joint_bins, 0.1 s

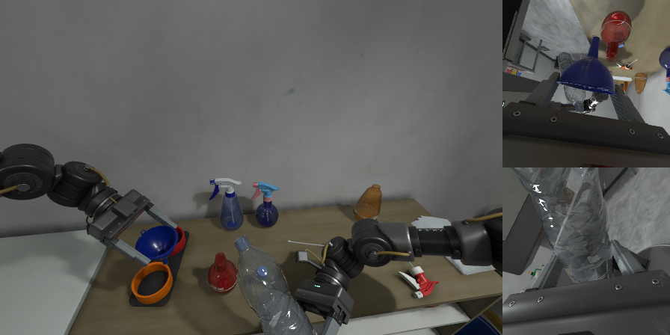R joints 80 30 -113 105 -30 62 -101, 285 -67 135, -83 54 -14, 46 54 -71, 77. L joints 113 65 -122 117 -33 44 -123, 410 240 230, -17 -80 -57, 98 -21 0, 83. Torso joints 673. Camera 129 9 629, 83 8 -56, 10 -100 0

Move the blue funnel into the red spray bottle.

128 128 128 128 128 128 128 164 123 120 132 128 134 122 135 188 128
